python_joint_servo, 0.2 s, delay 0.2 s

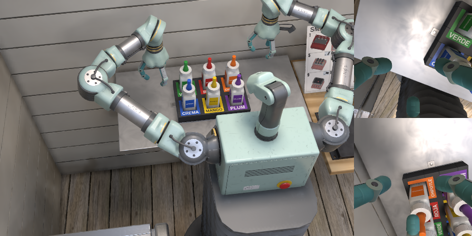R joints 106 28 -90 89 -117 120 64, 526 -128 237, 1 1 -100, -73 68 0, 60, tips 0 -38 146, 33 19 146, -33 19 146. L joints 124 55 -109 111 -106 113 -19, 432 299 244, 0 0 -100, 83 -56 0, 59, tips 0 38 147, 32 -19 147, -33 -19 146. Torso joints 394. Base. Camera -661 318 1497, 58 -5 -81, -11 -99 -2
right.servo_j([1.849, 0.486, -1.567, 1.552, -2.042, 2.086, 1.125])
right.gripper.move(0.060)
right.move_thumb(0.000, -0.038, 0.146)
right.move_index(0.033, 0.019, 0.146)
right.move_middle(-0.033, 0.019, 0.146)
left.servo_j([2.161, 0.968, -1.894, 1.931, -1.856, 1.978, -0.330])
left.gripper.move(0.059)
left.move_thumb(0.000, 0.038, 0.147)
left.move_index(0.032, -0.019, 0.147)
left.move_middle(-0.033, -0.019, 0.146)
torso.move(0.394)
base.move(0.000, 0.000, 0.000)

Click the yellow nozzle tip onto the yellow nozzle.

right.gripper.move(0.061)
right.move_thumb(0.000, -0.039, 0.146)
left.servo_j([2.156, 0.976, -1.894, 1.942, -1.864, 1.970, -0.322])
left.gripper.move(0.060)
left.move_thumb(0.000, 0.037, 0.147)
left.move_index(0.033, -0.019, 0.147)
left.move_middle(-0.032, -0.019, 0.146)
